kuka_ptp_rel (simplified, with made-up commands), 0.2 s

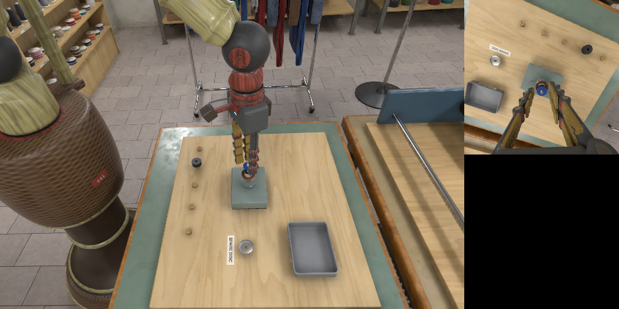R joints -9 26 23 80 0 50 -40, 669 98 126, 0 0 -100, -75 66 0, 35. Torso joints 258. Camera 864 -331 623, -34 62 -71, 90 43 -6

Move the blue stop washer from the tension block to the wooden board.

PTP_REL {A1 0.02, A2 0.19, A3 0.01, A4 -0.14, A5 0.00, A6 -0.06, A7 -0.02}
GRIP(15.5)
